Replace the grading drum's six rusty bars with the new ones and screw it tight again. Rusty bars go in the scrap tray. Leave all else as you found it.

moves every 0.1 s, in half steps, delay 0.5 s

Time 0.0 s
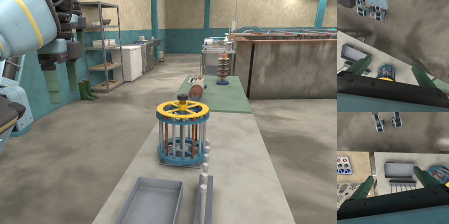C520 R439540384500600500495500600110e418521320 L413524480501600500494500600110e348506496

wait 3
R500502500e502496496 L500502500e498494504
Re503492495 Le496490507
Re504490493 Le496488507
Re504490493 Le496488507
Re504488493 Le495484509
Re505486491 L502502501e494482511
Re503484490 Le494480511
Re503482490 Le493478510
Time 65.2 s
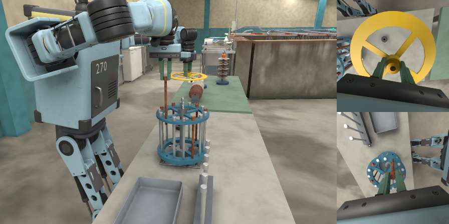C520 R497548470499600500402499519015e466496401 L528566576500600500553500585037e479518636

R497448496497500501500
R495440488495500502500
R487454466490500502500
R478480439483500502500
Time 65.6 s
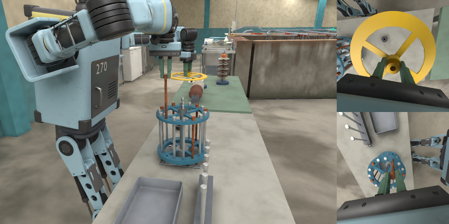C520 R497547470499600500402499519015e466496401 L528566576500600500553500585037e479519636

R471504414475500505500e467486469
R467520401469502506500e457474466
R464530397469502506500e452470467
R463538399469500506500e455476469
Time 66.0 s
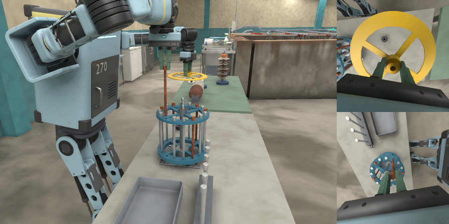C520 R497537469499600498402499519015e464491401 L528566576500600500553500585037e479519636

R465542404470500505500e459478476
R468552408469500506500e471496478
R471558414472500505500e481516476
R474570422475502505500e492530477
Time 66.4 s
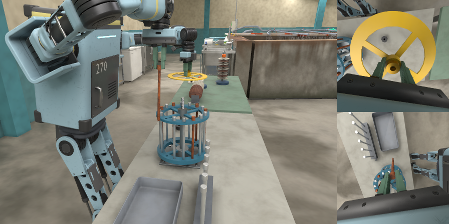C520 R491537452496598481402499520015e457487395 L528566576500600500553500585037e479518636

R477578433478502504500
R481582442479500505500 L500494500
R483590452482500504500
R486596463485500503500
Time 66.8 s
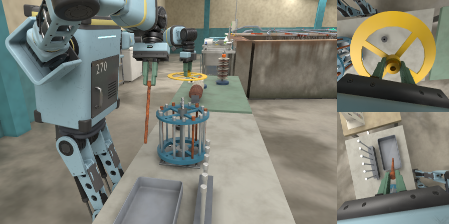C520 R483547430491591459402500520015e448483389 L528566576500600500553500585037e479518636

R489598474488500501500
R494600481490500502500
R497602489
R498600495497500501506
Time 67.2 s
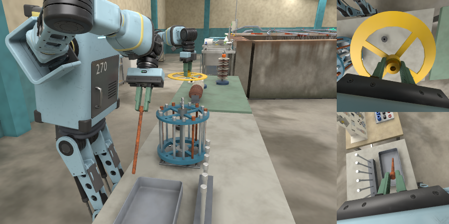C520 R478564415488582444402500521015e448492384 L528566576500600500553500585037e479519636

R498588499497500501500
R499574502500500500500
R501570503511500497500e490552490
R501572503523500494500e459560467
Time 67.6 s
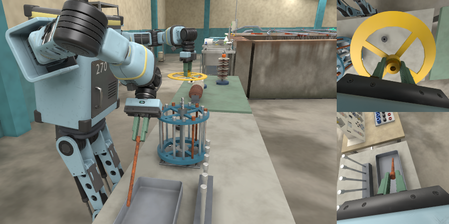C520 R476586408486576436402500521015e453504385 L528566576500600500553500585037e479518636

R500576500533500493500e445556459
R500578500536500492500
R500578500539498491500
R501576503539498491500
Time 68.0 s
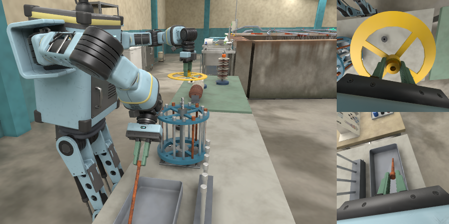C520 R475606408486575435402500521015e459517388 L528566576500600500553500585037e479519636

R501572503536500492500
R501566503532500492500
R501546503523500494500
R501526503515500497500
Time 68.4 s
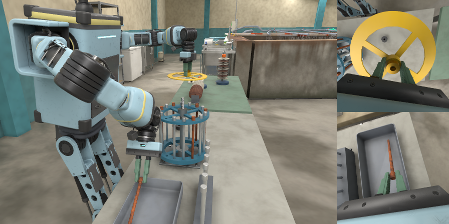C520 R475623408489587452402500521015e450529382 L528566576500600500553500585037e479519636

R502510501
hold
hold
R500500500500500500510
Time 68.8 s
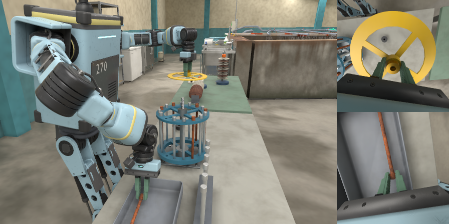C520 R476639408495597476402500521015e441535377 L528566576500600500553500585037e479519636

hold
hold
hold
R500496500
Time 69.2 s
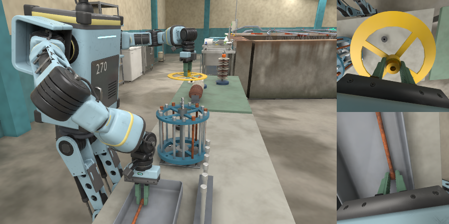C520 R476642408496598483402500521015e439536377 L528566576500600500553500585037e479518636

R500482500503500499500
R500464500
R499436502505500498500e478460481
R499412502507500499500
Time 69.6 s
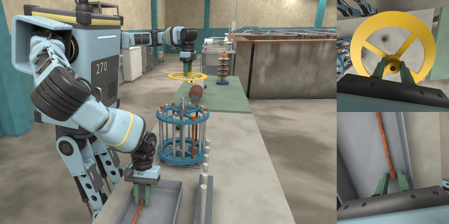C520 R476642408496598483402500521025e439536377 L528566576500600500553500585037e479518636

R502398501508500498500
R502396501510500498503
R507396504509500500500
R515396506507500499500
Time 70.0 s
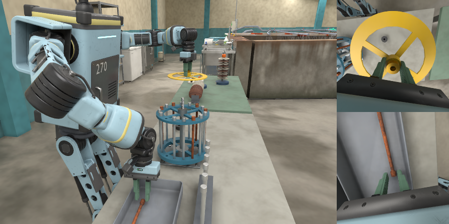C520 R476637409497599484402500521025e437534375 L528566576500600500553500585037e479519636

R527398510507500499500e487460495
R538404514509498500503e504460500
R556414519507498499500
R570430522505500498500
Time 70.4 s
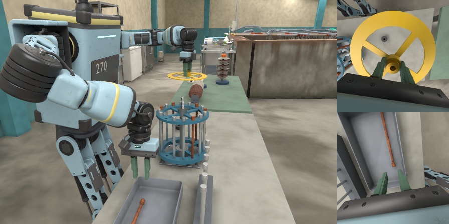C520 R476614409499600491402500521028e428523370 L528566576500600500553500585037e479518636

R586450526
R596474529503500499500
R602492530502500501500e587490549
R602498530e586494555
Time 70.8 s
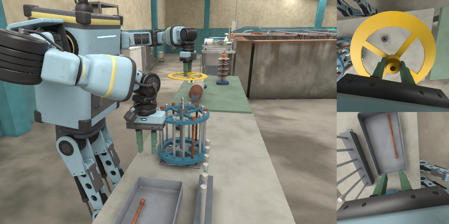C520 R483592412499600497402500520031e425515368 L528566576500600500553500585037e479518636

R602500530e582500560
R598504530
R588504527
R569512519
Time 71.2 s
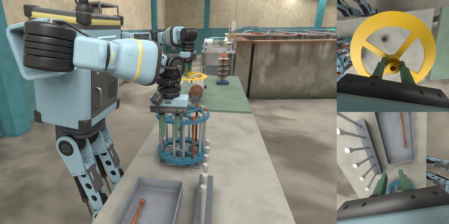C520 R503583418500600500402500520031e439511374 L528566576500600500553500585037e479519636

R542516511
R517514502
hold
R500502500
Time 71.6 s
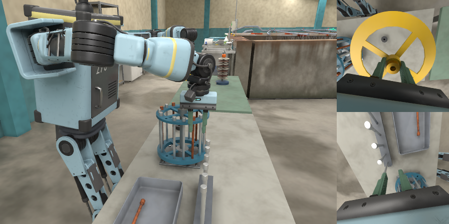C520 R525583424499600500402499520031e457511387 L528566576500600500553500585037e479518636

R500500500
hold
hold
hold
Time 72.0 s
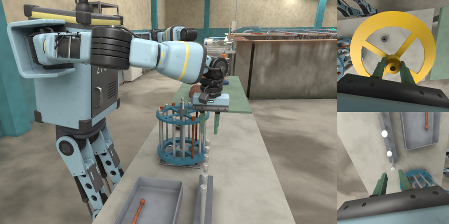C520 R533586426500600500402500520031e465514395 L528566576500600500553500585037e479518636

R498512499
R497526501
R497540501
R497542501e504516505
R498534499e504510505
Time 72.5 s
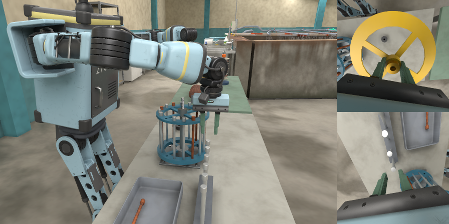C520 R533586426500600500402500520031e465514395 L528566576500600500553500585037e479518636

R500520500
hold
hold
R500498500500500500469
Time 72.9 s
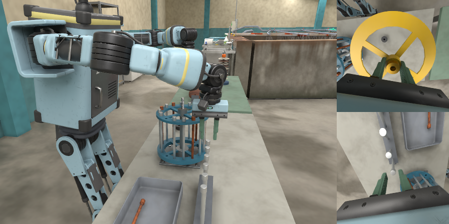C520 R533592426500600500402500520031e465517396 L528566576500600500553500585037e479518636

R500500500
hold
hold
hold
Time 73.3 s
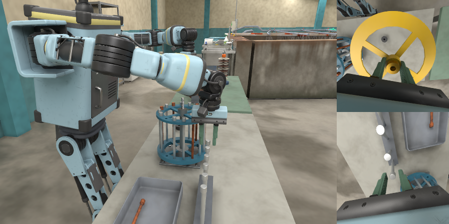C520 R532596426500600500402500520031e466518396 L528566576500600500553500585037e479518636

hold
R500484500
R500464500
R500432500
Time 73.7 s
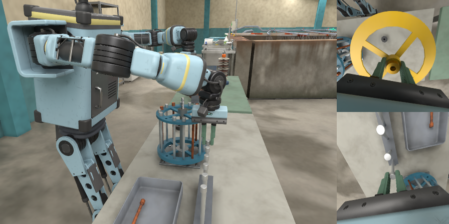C520 R532596426500600500402500520015e466518396 L528566576500600500553500585037e479518636

R498410499
R497396501e490448493
R494396506e490446497
R488398514e489448499
R483398518e488450501
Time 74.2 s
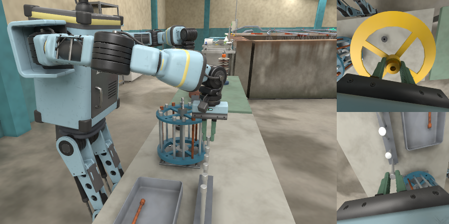C520 R533591426500600500402500520015e465517396 L528566576500600500553500585037e479518636

R476404528e490452502
R469406538e489454503
R460416549e488458505
R453424559e489458508
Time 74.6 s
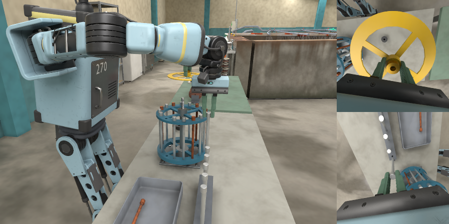C520 R532568427500600500402500520015e463506394 L528566576500600500553500585037e479519636

R446444566e493464510
R442456571e496468512
R438464578e499470515
R434476580e503474520
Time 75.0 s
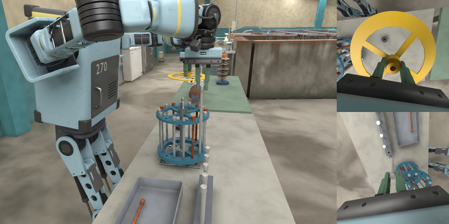C520 R526547435500600500402500520015e461496395 L528566576500600500553500585037e480519636

R435488579e506476523
R440498574500500500500
R453514559
R469524538
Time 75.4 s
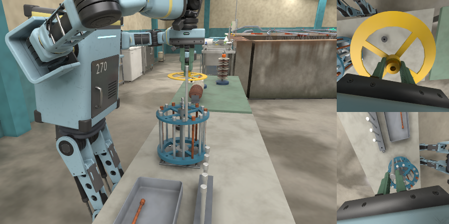C520 R514535450500600500402500520015e459487396 L528566576500600500553500585037e479518636

R486526518
R495520504
R500510500
R500502500
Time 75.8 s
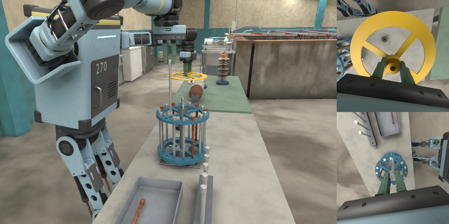C520 R500534467500600499402500520015e460482401 L528566576500600500553500585037e479518636

hold
hold
hold
R500508500
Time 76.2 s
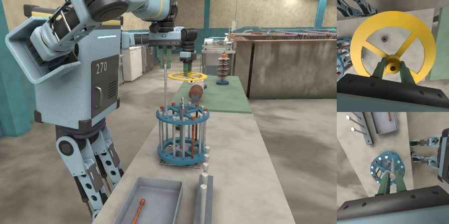C520 R497539470500600500402500520015e462483403 L528566576500600500553500585037e479518636

R499518502
R497522501
R497520501
R500520500
R500518500
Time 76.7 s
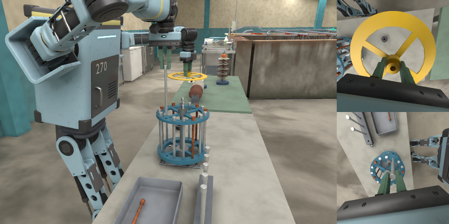C520 R498539470500600500402500520015e462484403 L528566576500600500553500585037e479518636

hold
hold
hold
R500516500e502500501
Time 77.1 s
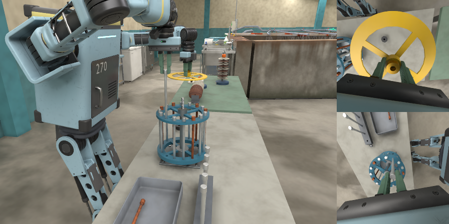C520 R497544471500600500402500520015e463486402 L528566576500600500553500585037e479518636

R500538500e504510500
R498568499e511530497
R498590499e515542497
R499606497e519552499
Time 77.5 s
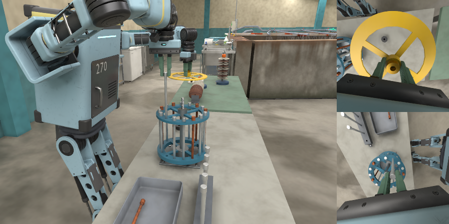C520 R497545471500600500402500520015e463487402 L528566576500600500553500585037e479518636

R501604498e518552501
R498598499e516548504
R498586499e515546506
R500560500e509532505
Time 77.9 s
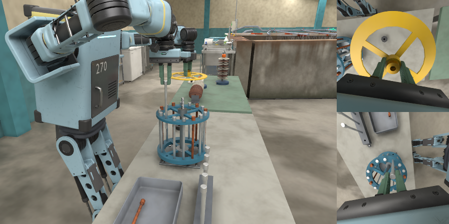C520 R497557471500600499402500520015e464490402 L528566576500600500553500585037e479518636

R500538500e505520503
R498526499e504514502
R498522499e502512501
R500510500e502506501
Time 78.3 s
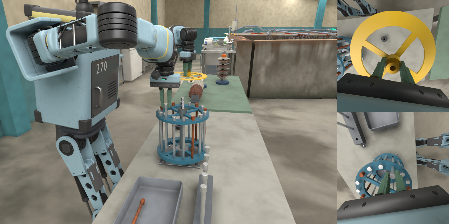C520 R497580470500600500402500520015e469501403 L528566576500600500553500585037e479519636

hold
hold
hold
R499500497500500500513
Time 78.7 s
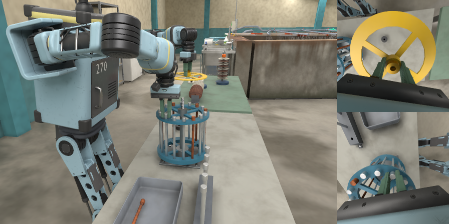C520 R497588470500600500402500520015e470507403 L528566576500600500553500585037e479518636

hold
R500500500
hold
R500498500
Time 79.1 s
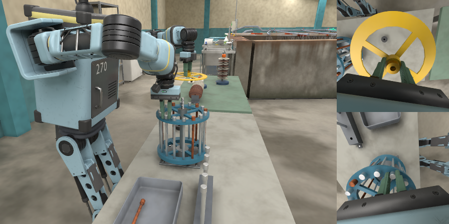C520 R497589470500600499402500520015e470508404 L528566576500600500553500585037e479519636

R500484500
R500468500
R497456505
R496454516
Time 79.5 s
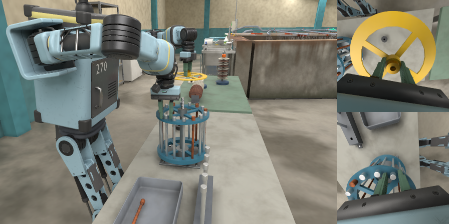C520 R497589470500600500402500520028e470508404 L528566576500600500553500585037e479518636

R492466545e514478533
R486482572e529484556
R483494591e536494573
R481502594501500503500e537502579
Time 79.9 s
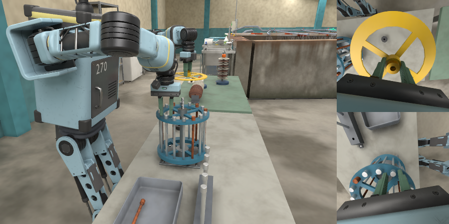C520 R497584470500600500402500520028e470506403 L528566576500600500553500585037e479519636

R485512578
R488526552
R494538524
R499546506
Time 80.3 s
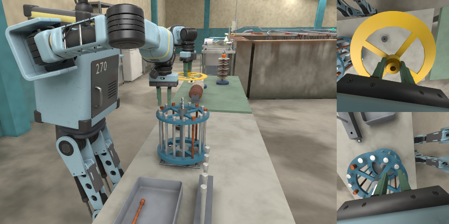C520 R495578482500600499402500520028e473501410 L528566576500600500553500585037e479518636

R500538500
R500520500
R500508500
hold
